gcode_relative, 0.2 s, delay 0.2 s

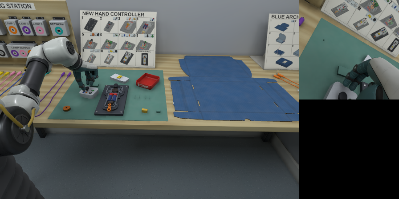R 458 -292 46, 0 0 -100, 91 -41 0, 30, tips 15 25 124, 24 69 125, 6 70 125, -10 41 63, -22 40 57. Base. Camera -224 -463 458, 79 -12 -60, -14 -99 1

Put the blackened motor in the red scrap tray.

G91 G1 X0.7 Y-0.2 Z1.8 A0.0 B0.0 C0.0 S29.4
